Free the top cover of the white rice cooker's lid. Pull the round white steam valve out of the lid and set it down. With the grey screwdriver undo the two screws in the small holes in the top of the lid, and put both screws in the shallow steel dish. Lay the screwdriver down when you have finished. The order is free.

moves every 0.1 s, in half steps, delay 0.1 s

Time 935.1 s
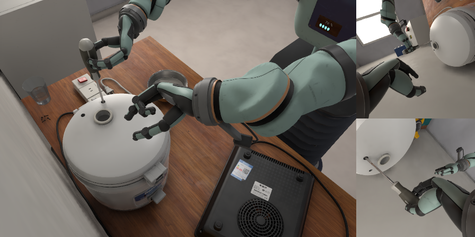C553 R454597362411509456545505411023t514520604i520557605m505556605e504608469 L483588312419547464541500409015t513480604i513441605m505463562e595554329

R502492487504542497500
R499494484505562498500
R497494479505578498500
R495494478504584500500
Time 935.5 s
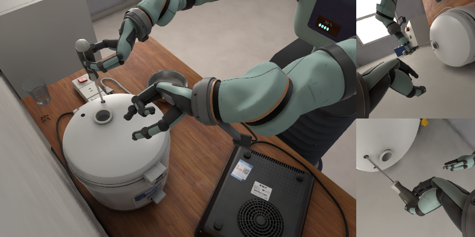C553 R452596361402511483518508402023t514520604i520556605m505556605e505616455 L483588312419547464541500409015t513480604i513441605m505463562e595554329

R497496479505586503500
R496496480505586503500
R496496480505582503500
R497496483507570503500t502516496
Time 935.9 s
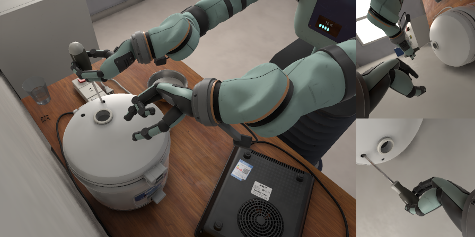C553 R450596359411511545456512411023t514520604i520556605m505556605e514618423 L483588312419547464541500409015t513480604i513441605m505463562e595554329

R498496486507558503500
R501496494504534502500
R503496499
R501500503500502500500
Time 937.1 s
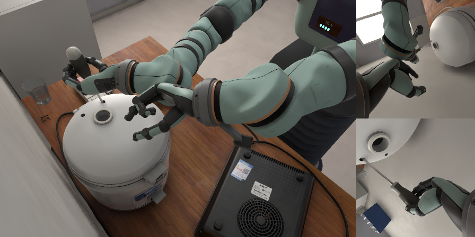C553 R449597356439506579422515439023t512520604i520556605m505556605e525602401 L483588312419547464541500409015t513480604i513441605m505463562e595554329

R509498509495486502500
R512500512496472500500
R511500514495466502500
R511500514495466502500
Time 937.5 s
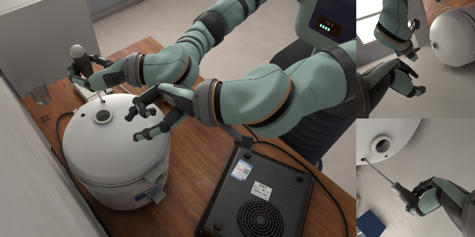C553 R451597358428508569432512427023t512520604i520556605m505556605e521611408 L483588312419547464541500409015t513480604i513441605m505463562e595554329

R511502514497466501500
R510502511496464503500
R510502511495464502500
R509502513497466501500
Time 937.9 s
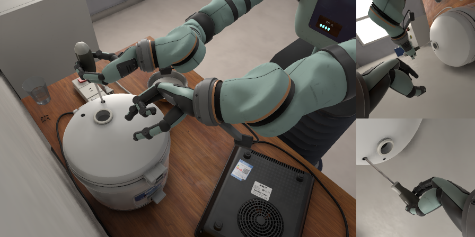C553 R452597359412509547454508412023t512520604i520556605m505556605e516620421 L483588312419547464541500409015t513480604i513441605m505463562e595554329

R507502512497464501500t505516496i499492498
R507502512497464501500
R506502512497464501500
R503502508500464500500
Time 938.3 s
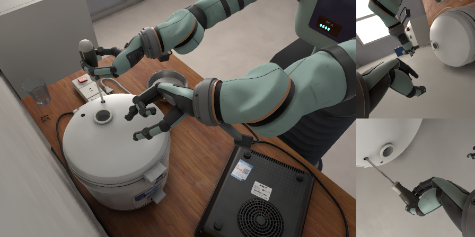C553 R454597361403508522479505402023t513520604i519557605m505556605e512624435 L483588312419547464541500409015t513480604i513441605m505463562e595554329

R501502507500464500500
R501502507500464500500
R502502505501462498500
R502502505501462498500
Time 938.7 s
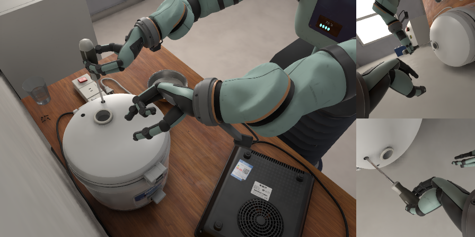C553 R454597362400508495505505400023t513520604i519557605m505556605e508622449 L483588312419547464541500409015t513480604i513441605m505463562e595554329

R501502507500462500500
R499502506500462500500
R499502506501462498500
R499502506501464498500
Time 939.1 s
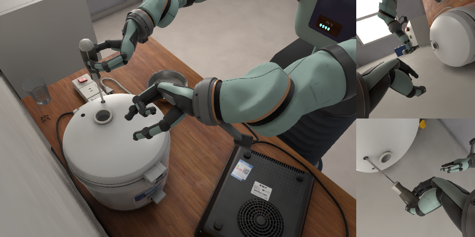C553 R454597362406508468533505406023t512520604i519557605m505556605e505614463 L483588312419547464541500409015t513480604i513441605m505463562e595554329

R500500504501478498500
hold
hold
R503502499500498500500
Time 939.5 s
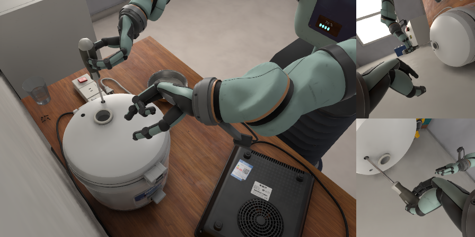C553 R454597362410508456544505410023t513520604i519557605m505556605e504606469 L483588312419547464541500409015t513480604i513441605m505463562e595554329

hold
hold
hold
Re502510492
Re503524488
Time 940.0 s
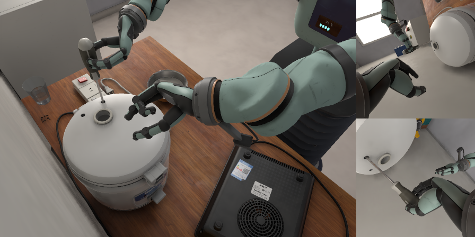C553 R454597362411508456544505411023t513520604i519557605m505556605e504606470 L483588312419547464541500409015t513480604i513441605m505463562e595554329

R504498500e503524488
R504494500e500510491
R504490497501506498500e499508484
R503490490503524499500e504532455
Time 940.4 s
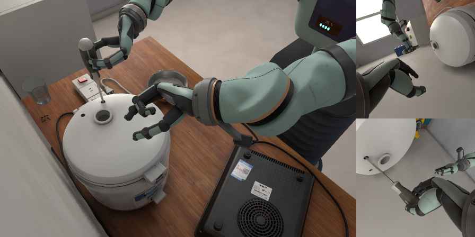C553 R454597362411508456545505411023t514520604i520557605m505556605e505610468 L483588312419547464541500409015t513480604i513441605m505463562e595554329

R502492486504544500500e510552420
R500494482505566498500e515554385
R496494480505580498500
R495494478505584498500
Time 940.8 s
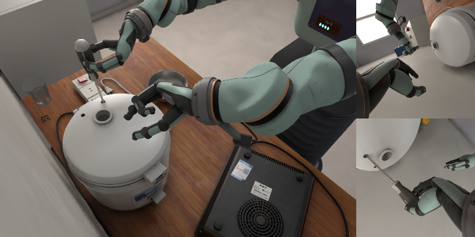C553 R452596361402511486515508401023t514521604i520557605m505556605e507618453 L483588312419547464541500409015t513480604i513441605m505463562e595554328

R495496478504584500500t501515496
R496496480505586503500
R496496480506582505500
R497496483507568503500
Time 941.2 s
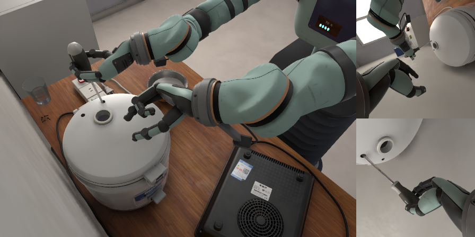C553 R449596358413511548453512412023t513521604i520557605m505556605e515618421 L483588312419547464541500409015t513480604i513441605m505463562e595554329

R499496488505552503500
R503494495504530502500
R504496500
R503502504
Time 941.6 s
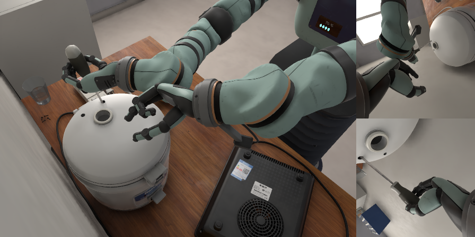C553 R449596356438507579423515438023t513521604i520557605m505557605e525603401 L483588312419547464541500409015t513480604i513441605m505463562e595553329

R500506504
hold
R504500502
hold
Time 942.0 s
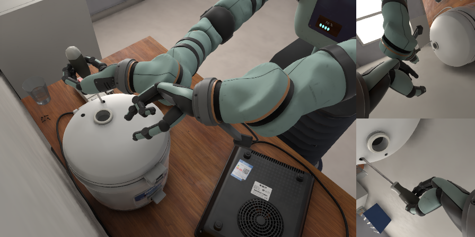C553 R449597356439507579423515438023t512521604i520557605m505557605e525603400 L483588312419547464541500409015t513480604i513441605m505463562e595553329

hold
R503498504
R505498507
R507500508497496501500t505515496m500493498
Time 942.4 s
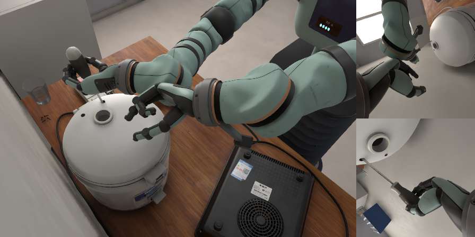C553 R449597356439507579423515438023t512521604i520557605m505557605e525603401 L483588312419547464541500409015t513480604i513441605m505463562e595554329

R511500510496484503500
R512500512495472502500
R511500514495466502500
R510502516495464502500
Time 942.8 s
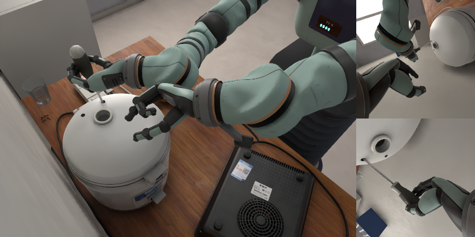C553 R451597357430508571430512429023t512521604i520557605m506557605e522612408 L483588312419547464541500409015t513480604i513441605m505463562e595554329

R509502513497464501500
R509502513497466501500
R509502513496466503500
R507502512496464503500
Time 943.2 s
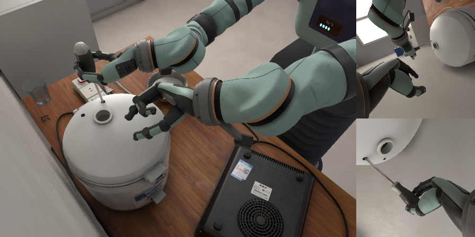C553 R452597359413509549452509413023t513521604i519557605m506556605e517621421 L483588312419547464541500409015t513480604i513441605m505463562e595554329

R507502512496464503500
R507502512497464501500
R506502510498464499500
R503502508500464500500
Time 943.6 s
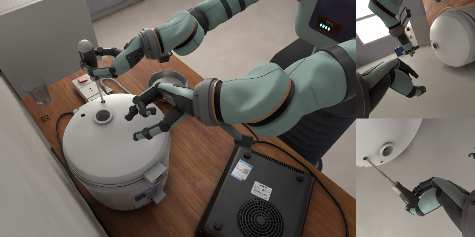C553 R454597361403508524477506403023t513521604i519557605m506556605e512625435 L483588312419547464541500409015t513480604i513441605m505463562e595554329

R501502507500464500500
R501502507501464498500
R501502507501462498500
R499502506500462500500
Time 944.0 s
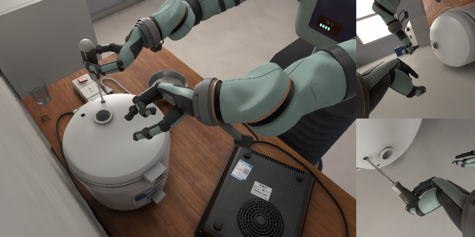C553 R454597361400508497503505400023t513521604i519557605m506556605e509623449 L483588312419547464541500409015t513480604i513441605m505463562e595554329

R499502506500464500500
R501502507501464498500
R501502507501462498500
R500502504500466500500
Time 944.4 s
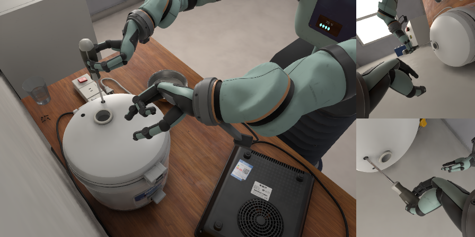C553 R454597362405508471530505405023t513521604i519557605m506556605e506616462 L483588312419547464541500409015t513480604i513441605m505463562e595554329

R498500504500480500500
hold
hold
hold
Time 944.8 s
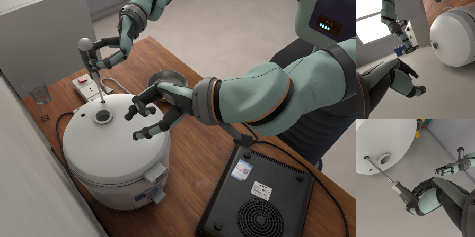C553 R454597362410508456544505410023t513521604i519557605m506556605e505608469 L483588312419547464541500409015t513480604i513441605m505463562e595554329

hold
hold
Re501506494
Re503520490
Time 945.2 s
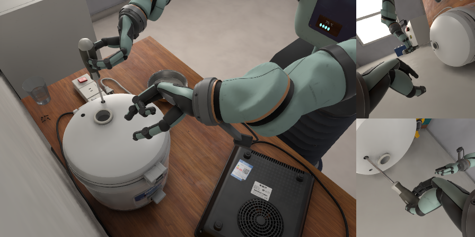C553 R454597362410508456544505410023t513521604i519557605m506556605e504608469 L483588312419547464541500409015t513480604i513441605m505463562e595554329

Re504526487
R503496499
R504490497501502498500
R503490495503518499500
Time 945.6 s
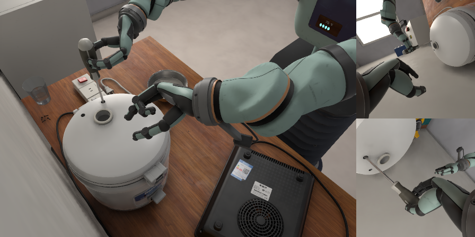C553 R454596362410508456544505410023t514521604i520557605m506556605e505611467 L483588312419547464541500409015t513480604i513441605m505463562e595554329

R503492488504538500500
R502494483505560498500
R496492480506576496500
R495494478505584498500
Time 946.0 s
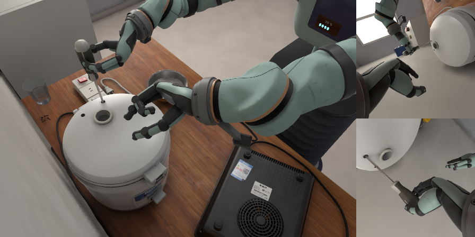C553 R452596361401511489512508401023t514520604i520557605m506556605e507619454 L483588312419547464541500409015t513480604i513441605m505463562e595554328

R497494479505586503500
R496496480505584503500t501515496i499493498m499493497
R494496480505582503500
R495496482507574503500
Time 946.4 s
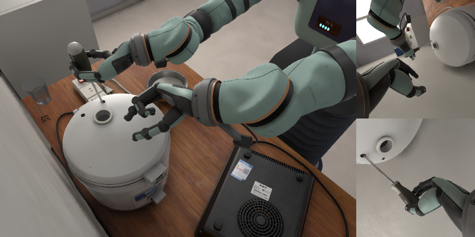C553 R449596358414511550451513414023t513521604i520557605m506556605e515619423 L483588312419547464541500409015t513480604i513441605m505463562e595554329

R498496486507560503500
R502494492505536503500
R504494500
R503500504500502500500
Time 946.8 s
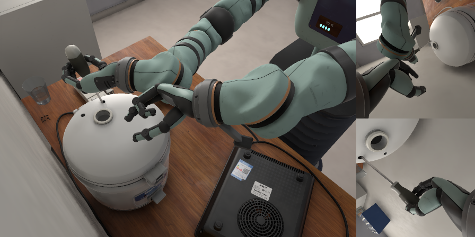C553 R449596356438506579423515438023t513521604i520557605m505556605e525603401 L483588312419547464541500409015t513480604i513441605m505463562e595553329

R500506504
R503504504
R504500502
hold
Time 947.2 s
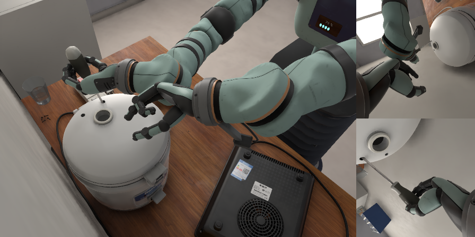C553 R449597356439506579423515438023t512521604i520557605m505556605e525603400 L483588312419547464541500409015t513480604i513441605m505463562e595553329

hold
hold
R506498505
R507498508496498503500
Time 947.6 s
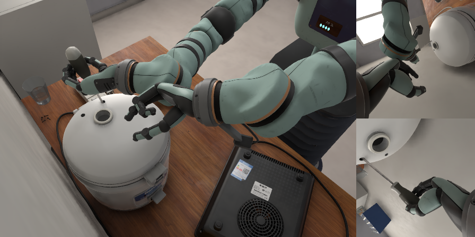C553 R449597356439506579423515438023t512521604i520557605m505556605e525603400 L483588312419547464541500409015t513480604i513441605m505463562e595554329

R508500511495488502500t504515496
R512500512495474502500
R511500514495466502500
R511500514495466502500
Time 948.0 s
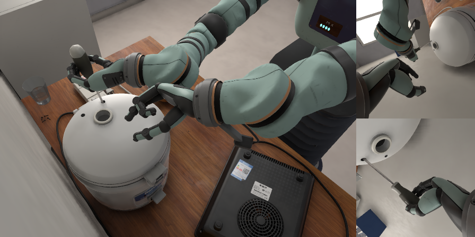C553 R451597358428508569432512428023t512521604i519557605m505556605e522611407 L483588312419547464541500409015t513480604i513441605m505463562e595554329

R509502513496466503500
R509502513496466503500
R510502511497464501500
R509502513497464501500
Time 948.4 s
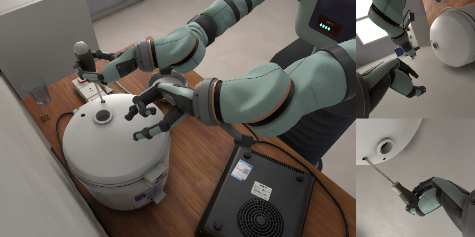C553 R452597359413509548453508412023t512521604i519557605m505556605e517621420 L483588312419547464541500409015t513480604i513441605m505463562e595554329

R509502513496464503500
R507502512496464503500
R506502512497464501500
R503502508500464500500
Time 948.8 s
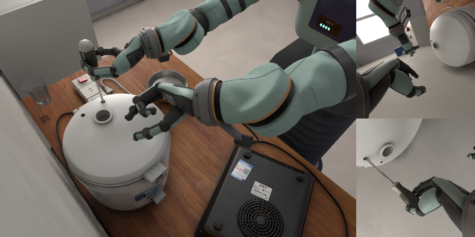C553 R454597361403508522478505403023t512521604i519557605m505556605e513626434 L483588312419547464541500409015t513480604i513441605m505463562e595554329

R501502507501464498500
R501502507501464498500
R501502507500462500500
R499502506500462500500
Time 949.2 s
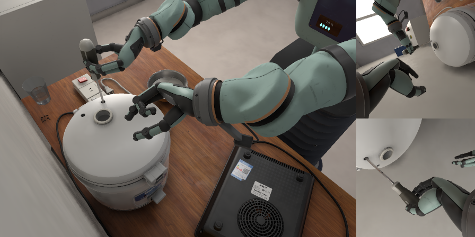C553 R454597361400508496505505400023t512521604i519557605m505556605e509624448 L483588312419547464541500409015t513480604i513441605m505463562e595554329

R499502506501464498500
R499502506501464498500
R499502506500462500500
R499502506500462500500
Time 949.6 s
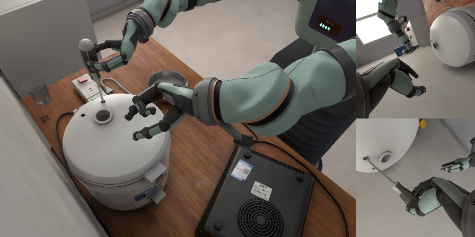C553 R454597362405508469531505405023t512521604i519557605m505556605e506617461 L483588312419547464541500409015t513480604i513441605m505463562e595554329

R499502506501476498500
R500500504501490498500
hold
hold
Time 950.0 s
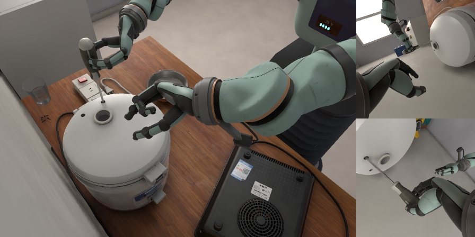C553 R454597362411508456545505411023t513521604i519557605m505556605e505608469 L483588312419547464541500409015t513480604i513441605m505463562e595554329

R503502499
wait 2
Re503518490
Re507540481
Re510548474
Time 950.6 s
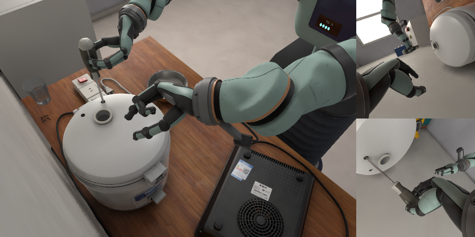C553 R454597362411508456545505411023t513521604i519557605m505556605e505610468 L483588312419547464541500409015t513480604i513441605m505463562e595554329

R503500499e510540476
R503492499e503518484
R504490497500508500500
R502492492503526499500
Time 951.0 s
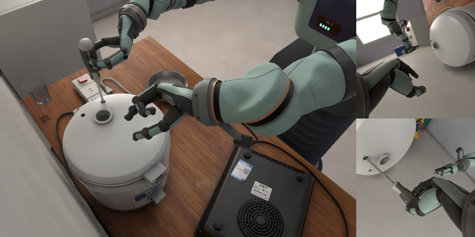C553 R454597362411509456545505411023t513521604i519557605m505556605e506617464 L483588312419547464541500409015t513480604i513441605m505463562e595554329

R500494487505548498500
R498494481506568496500
R497492479505580498500
R497494479506584501500
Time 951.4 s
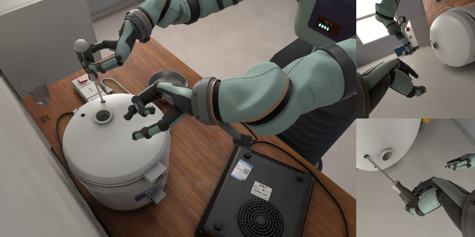C553 R452596361401512488513508401023t514520604i520557605m505556605e509624448 L483588312419547464541500409015t513480604i513441605m505463562e595554328

R497496479506586501500
R494496480505584503500
R494496480507578503500
R497496483507566503500
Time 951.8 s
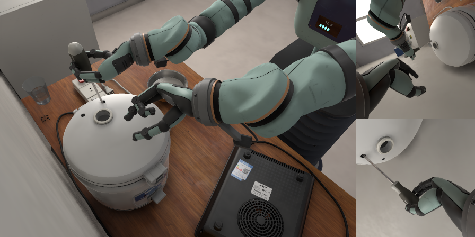C553 R449596358414511549452513413023t513520604i520557605m505556605e518621417 L483588312419547464541500409015t513480604i513441605m505463562e595554329

R499496488505552503500
R500494496504528502500
R502496501
R503502504
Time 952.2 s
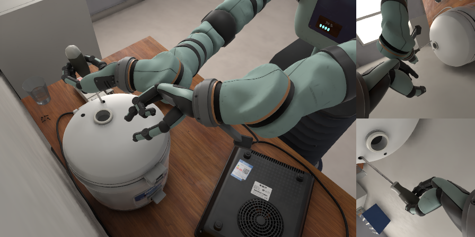C553 R449596356439506579423515438023t513521604i520557605m505556605e526604400 L483588312419547464541500409015t513480604i513441605m505463562e595553329

R503506504
R503504504500500500500
hold
hold
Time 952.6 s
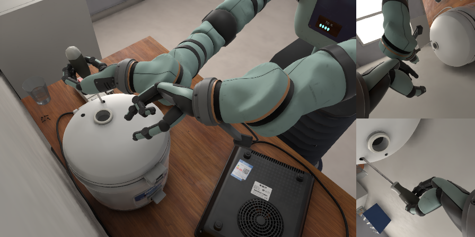C553 R449597356439506579423515438023t513521604i520557605m505556605e527604399 L483588312419547464541500409015t513480604i513441605m505463562e595554329

hold
hold
R505500504497500501500
R507500508496496503500
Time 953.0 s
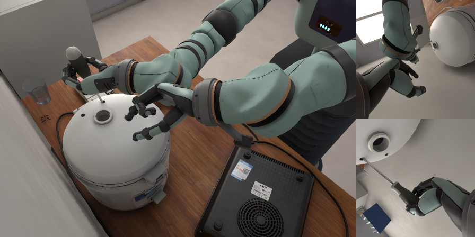C553 R449597356439506579423515438023t512521604i520557605m505556605e527604399 L483588312419547464541500409015t513480604i513441605m505463562e595554329

R510500511496484503500
R512500512495472502500
R511500514495466502500
R508500515495466502500
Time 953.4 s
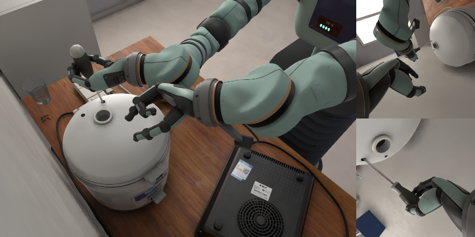C553 R451597358427508568433512427023t512521604i519557605m505556605e524614406 L483588312419547464541500409015t513480604i513441605m505463562e595554328

R509502513495466502500
R510502511497466501500
R509502513497466501500
R509502513496466503500
